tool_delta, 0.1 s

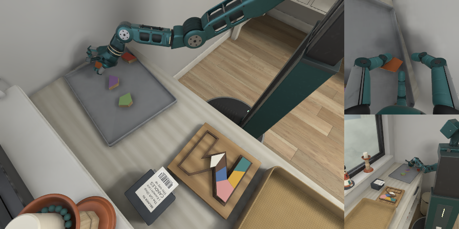R -351 624 620, -72 60 34, 10 -40 91, 52, tips 0 -34 152, 29 17 152, -29 17 152. Base. Camera 677, 0 88 47, 100 0 0

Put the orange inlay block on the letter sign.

R494496509500500500501t500500500i500500500m500500500
